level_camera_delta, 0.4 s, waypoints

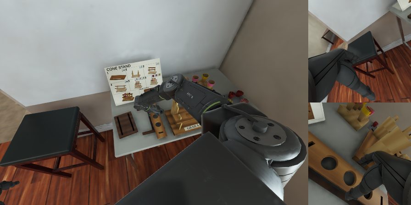R 9 718 467, 1 100 0, 96 -1 27, 76, tips 12 -5 104, 20 84 105, 5 84 105, -8 33 56, -18 33 50. L -470 514 -6, 0 100 0, 57 0 -82, 81, tips 13 10 103, 18 -89 104, 3 -89 105, -11 -90 102, -24 -88 86. Base. Head -34 52. Camera 776, 0 78 62, 100 0 0

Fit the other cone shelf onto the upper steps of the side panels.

R502535502500500500493t500505500i499496500m500496500r500500499l500500500 L501500500500500500500 B501499500 E501500
